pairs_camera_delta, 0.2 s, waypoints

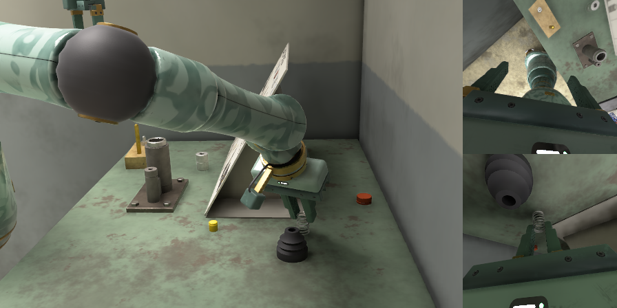R 121 100 828, 30 68 67, -85 -13 51, 20. L -319 -251 1102, 5 95 31, 59 23 -77, 110. Base. Camera 400, -5 -95 -31

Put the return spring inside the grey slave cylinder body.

R: position x=-1 y=-4 z=-1 rotation rx=+0.0 ry=+0.0 rz=+0.0 grip=-4 | base forward=+0 left=+0 turn_left=+0.0
